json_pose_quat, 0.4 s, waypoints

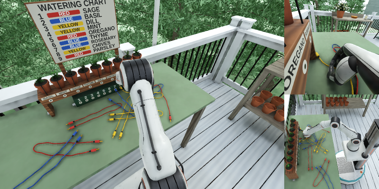R 707 -342 -2, 42 -25 -87, -50 -86 0, 0, tips 26 56 154, 27 73 157, 9 62 96, -14 58 86, -30 57 77. Base. Head -33 44. Camera 11 111 721, 61 -39 -69, -54 -84 0
{"arm": {"position": [0.707, -0.342, -0.002], "rotation": [0.066, 0.935, -0.253, 0.241], "gripper": 0.000, "thumb": [0.026, 0.056, 0.154], "index": [0.027, 0.073, 0.157], "middle": [0.009, 0.062, 0.096], "ring": [-0.014, 0.058, 0.086], "little": [-0.030, 0.057, 0.077]}, "base": [0.000, 0.000, 0.000], "head": [-0.571, 0.766]}

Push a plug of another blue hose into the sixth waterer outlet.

{"arm": {"position": [0.695, -0.345, 0.010], "rotation": [0.067, 0.934, -0.253, 0.242], "thumb": [0.026, 0.067, 0.149], "index": [0.028, 0.063, 0.151], "middle": [0.009, 0.063, 0.090], "ring": [-0.015, 0.059, 0.080], "little": [-0.030, 0.059, 0.073]}}
